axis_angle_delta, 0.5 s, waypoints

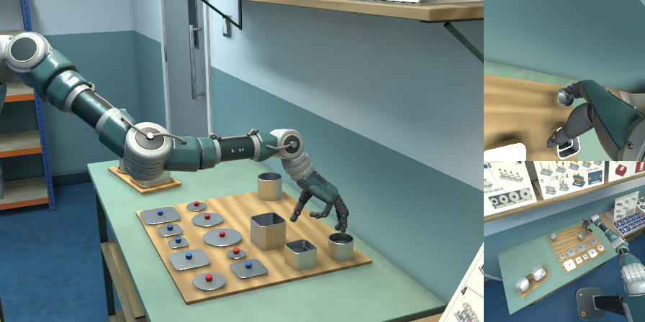R 89 -814 919, 8 11 -99, -6 -99 -11, 96, tips 15 -12 123, 21 106 124, 4 95 126, -13 106 122, -16 28 87. Base. Camera -1221 -682 1510, 95 4 -32, 3 -100 -2

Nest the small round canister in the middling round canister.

position: 0.3 -0.2 -0.4; rotation: -0.41 0.10 -0.91 1.2; thumb: 0.0 0.0 0.0; index: 0.0 0.0 0.0; middle: 0.0 0.0 0.0; ring: 0.0 0.0 0.0; little: 0.0 -0.1 -1.0
base: 0.0 0.0 0.0
